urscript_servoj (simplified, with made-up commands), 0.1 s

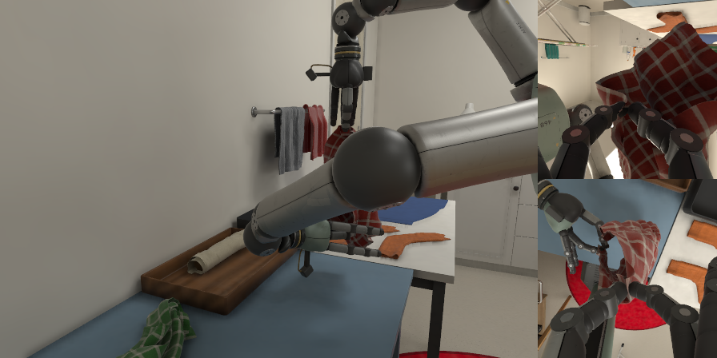R joints 150 2 -131 87 -57 61 -119, 519 -25 408, 0 -1 -100, 34 -94 1, 0, tips 0 -9 145, 23 86 142, 0 8 146, -23 87 142. L joints 80 37 -110 78 -17 76 -43, 489 40 166, -52 -85 -12, 85 -52 -1, 0, tips 0 10 147, 23 -103 129, 0 -7 149, -23 -101 131. Torso joints 697. Camera 283 869 448, 43 -88 -19, -90 -44 0
right: servoj([2.6145, 0.0316, -2.2817, 1.5212, -0.9998, 1.0661, -2.0776])
right: rq_move(255)
right: set_thumb([0.000, -0.009, 0.145])
right: set_index([0.023, 0.086, 0.142])
right: set_middle([0.000, 0.008, 0.146])
right: set_ring([-0.023, 0.087, 0.142])
left: servoj([1.4034, 0.6492, -1.9147, 1.3580, -0.2941, 1.3307, -0.7452])
left: rq_move(255)
left: set_thumb([0.000, 0.010, 0.147])
left: set_index([0.023, -0.103, 0.129])
left: set_middle([0.000, -0.007, 0.149])
left: set_ring([-0.023, -0.101, 0.131])
set_torso([0.697])

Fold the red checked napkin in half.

right: set_thumb([0.000, 0.003, 0.140])
right: set_index([0.023, 0.089, 0.140])
right: set_middle([0.000, -0.009, 0.138])
right: set_ring([-0.023, 0.089, 0.140])
left: rq_move(254)
left: set_thumb([0.000, -0.004, 0.140])
left: set_index([0.023, -0.097, 0.134])
left: set_middle([0.000, 0.015, 0.137])
left: set_ring([-0.023, -0.095, 0.135])
